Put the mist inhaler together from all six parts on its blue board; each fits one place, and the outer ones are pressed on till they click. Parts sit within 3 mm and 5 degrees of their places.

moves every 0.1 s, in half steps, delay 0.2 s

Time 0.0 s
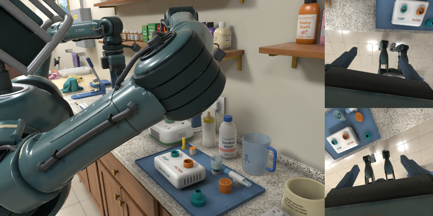C518 R510557401500600501536501407110e504515326 L459559477500600501535501406110e390511506

hold
B500502502
B501506506
B501511512
B502517517
B502522523
B503526527
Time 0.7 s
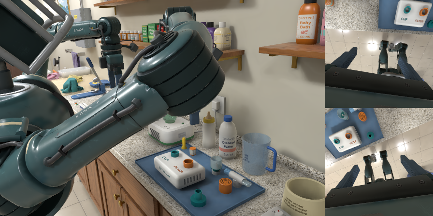C518 R509557406500600501538501408110e505515330 L456559481500600501538501407110e387511508

B503530531
B503533534
B503535536
B503536537
B503535537
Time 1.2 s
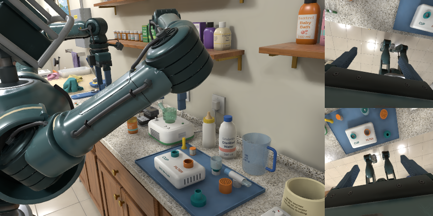C518 R501557433500600501548501413110e506515356 L440559502500600501548501412110e370511520

B502534536
B502532534
B503530531
B503526527
B502522523
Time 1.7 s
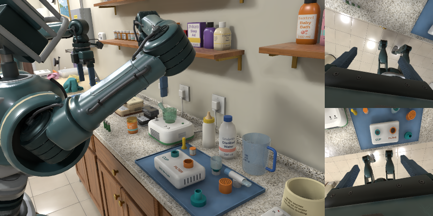C518 R487557463500600501560500420110e503515388 L418559523500600501559500420110e345511532

B502517518
B501512512
B501506506
hold
hold
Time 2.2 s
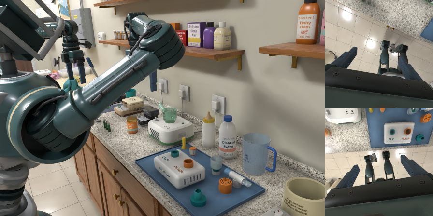C518 R479557479500600501565500424110e499515406 L405559533500600501565500424110e331511537

hold
hold
hold
R511516505500504500460
R523532509500508500460
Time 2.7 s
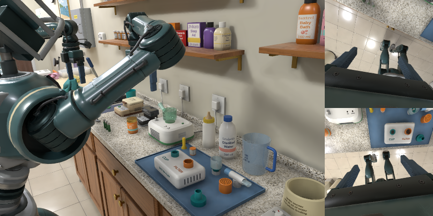C518 R479557479500600501565501424110e499515407 L405559533500600501565500424110e330511537

R539554515500512500460
R550570517500516500460
R557578520500518500460
R558578522500520500466e513532513
R556580523499520498500e510532515
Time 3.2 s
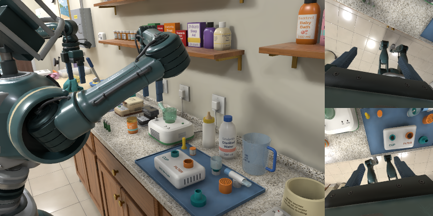C518 R488570482500600501557501418073e502521408 L405559533500600501565501424110e330511537

R556580523499520498500e509536518
R558580522500518500500e509538518
R558578522502518499500
R556580523502520499500
R556580523500520500500
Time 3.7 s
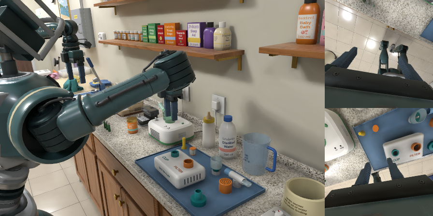C518 R504592488500600500541500409044e505531413 L405559533500600501565501424110e330511537

R555578521500518500500
R554572519502518499500
R542556516502514499500
R529540512501510497500
R513520506
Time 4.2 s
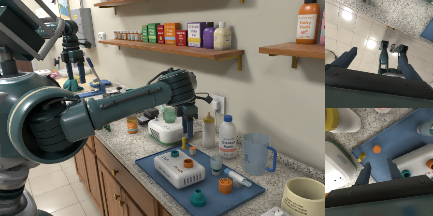C518 R519613494499600500524500403044e506543420 L405559533500600501565501424110e330511537

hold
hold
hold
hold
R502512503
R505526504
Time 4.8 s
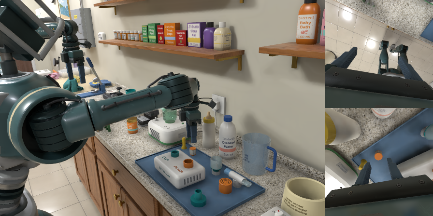C518 R521617495501600500521500402044e506547423 L405559533500600501565501424110e330511537

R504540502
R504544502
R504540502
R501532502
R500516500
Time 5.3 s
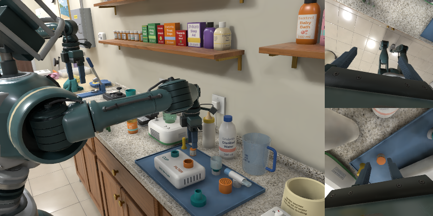C518 R522624496500600500521500402044e506551425 L405559533500600501565501424110e330511537

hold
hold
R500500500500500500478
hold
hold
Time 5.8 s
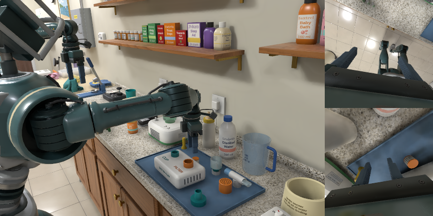C518 R523628496500600500521500402044e505553425 L405559533500600501565501424110e330511537

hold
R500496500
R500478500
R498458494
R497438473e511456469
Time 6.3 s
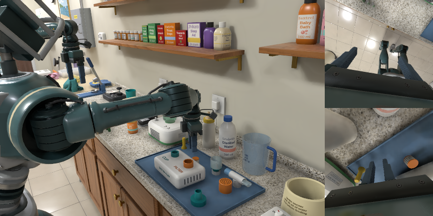C518 R523628496500600500521500402022e505553425 L405559533500600501565501424110e330511537

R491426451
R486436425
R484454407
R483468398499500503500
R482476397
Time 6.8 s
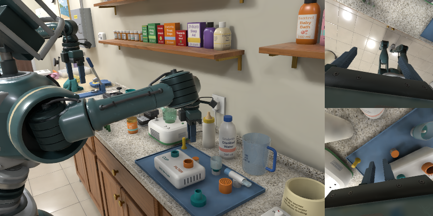C518 R521612486501600501521500402022e509542413 L405559533500600501565500424110e330511537

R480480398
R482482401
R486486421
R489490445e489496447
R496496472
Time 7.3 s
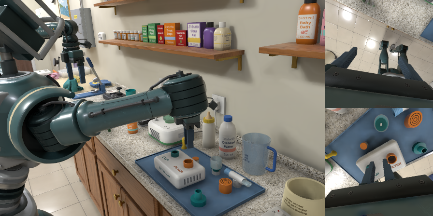C518 R516605458500600501521501402022e510539384 L405559533500600501565500424110e330511537

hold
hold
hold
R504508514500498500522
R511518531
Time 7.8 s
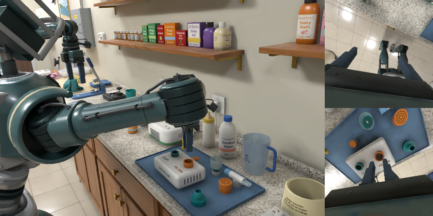C518 R515604451500600500521500402022e508539376 L405559533500600501565500424110e330511537

R520530552498496501500
R526538567498492501500
R527542576500492500500
R526542574501492497500
R522532558501494497500
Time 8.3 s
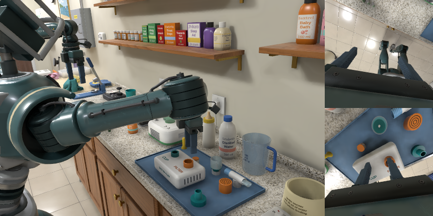C518 R519610461499600499525500403044e510540388 L405559533500600501565501424110e330511537

R516522538500496500500
R508512519
hold
hold
R500498500
